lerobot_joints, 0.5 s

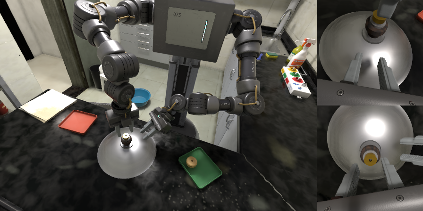R joints 97 13 -112 75 -71 12 109, 598 -147 900, 0 0 -100, -70 71 0, 42. L joints 48 15 -71 98 -33 -45 -109, 544 -82 838, 49 -59 -64, -76 -65 0, 30. Torso joints 734. Camera 958 59 1418, -72 -15 -68, -26 96 6
{"right_j1.pos": 96.6, "right_j2.pos": 12.7, "right_j3.pos": -112.3, "right_j4.pos": 75.1, "right_j5.pos": -71.3, "right_j6.pos": 11.5, "right_j7.pos": 108.6, "right_grip.pos": 38, "left_j1.pos": 47.7, "left_j2.pos": 14.8, "left_j3.pos": -71.0, "left_j4.pos": 97.6, "left_j5.pos": -33.0, "left_j6.pos": -44.9, "left_j7.pos": -109.3, "left_grip.pos": 27, "t1.pos": 733.9}

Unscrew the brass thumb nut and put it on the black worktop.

{"right_j1.pos": 95.8, "right_j2.pos": 12.7, "right_j3.pos": -111.2, "right_j4.pos": 74.5, "right_j5.pos": -72.2, "right_j6.pos": 10.6, "right_j7.pos": 157.1, "right_grip.pos": 38, "left_j1.pos": 47.7, "left_j2.pos": 14.7, "left_j3.pos": -70.9, "left_j4.pos": 97.7, "left_j5.pos": -33.2, "left_j6.pos": -45.0, "left_j7.pos": -109.1, "left_grip.pos": 27, "t1.pos": 732.7}
